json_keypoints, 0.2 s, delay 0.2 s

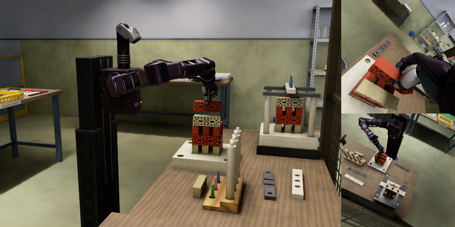R 472 -4 295, 0 0 -100, 5 100 0, 24, tips 12 22 104, 21 58 105, 5 59 105, -8 36 47, -18 35 43. Base. Camera 750 -1594 586, -27 94 -21, 96 28 0
{"arm": {"points": [471.8, -4.0, 415.3, 470.5, -26.6, 295.4, 472.6, 17.7, 295.2], "thumb": [12.5, 21.6, 104.0], "index": [20.5, 58.4, 105.1], "middle": [5.2, 58.8, 104.9], "ring": [-8.2, 35.7, 46.7], "little": [-18.3, 35.4, 42.8]}, "base": [0.0, 0.0, 0.000]}

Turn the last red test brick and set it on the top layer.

{"arm": {"points": [476.3, 2.2, 385.9, 476.7, -12.6, 265.9, 476.7, 17.2, 265.9], "thumb": [14.6, 45.6, 95.3], "index": [18.7, 44.6, 101.1], "middle": [4.7, 46.6, 100.6], "ring": [-8.2, 35.8, 46.4], "little": [-18.0, 35.4, 42.9]}, "base": [-0.1, -0.2, 0.000]}
